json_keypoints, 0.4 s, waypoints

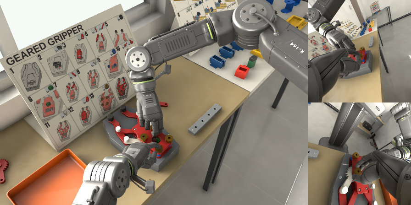R 489 -95 77, 0 0 -100, -79 61 0, 19, tips 15 23 104, 20 54 105, 5 56 105, -8 35 53, -18 34 47. L 428 8 65, -15 -30 -94, -40 89 -22, 0, tips 27 -65 79, 25 -93 101, 4 -33 53, -8 -32 49, -19 -32 46. Base. Camera 200 315 701, 40 -57 -72, -81 -59 1
{"right": {"points": [489.5, -95.0, 196.6, 504.8, -107.4, 76.6, 473.6, -83.6, 76.6], "thumb": [14.8, 23.3, 104.5], "index": [20.3, 54.4, 105.4], "middle": [4.9, 55.9, 105.2], "ring": [-8.0, 34.6, 52.6], "little": [-18.3, 34.0, 47.0]}, "left": {"points": [446.1, 43.3, 178.2, 424.0, 16.5, 62.9, 431.9, -1.4, 67.2], "thumb": [27.1, -65.1, 79.5], "index": [24.7, -93.3, 101.4], "middle": [4.5, -33.4, 53.4], "ring": [-8.4, -31.7, 49.4], "little": [-18.6, -31.5, 45.8]}, "base": [0.0, 0.0, 0.000]}

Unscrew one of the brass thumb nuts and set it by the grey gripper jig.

{"right": {"points": [489.7, -95.2, 198.7, 490.9, -118.0, 78.8, 488.5, -73.8, 78.5], "thumb": [14.8, 20.8, 104.5], "index": [20.3, 57.4, 105.4], "middle": [4.9, 58.9, 105.2], "ring": [-8.1, 34.6, 52.7], "little": [-18.2, 34.0, 46.8]}, "left": {"points": [446.3, 42.2, 176.3, 423.8, 16.4, 60.8, 431.8, -1.4, 65.0], "thumb": [27.0, -65.1, 79.4], "index": [21.8, -86.3, 103.4], "middle": [4.4, -33.4, 53.3], "ring": [-8.4, -31.9, 49.7], "little": [-18.2, -31.8, 46.3]}}
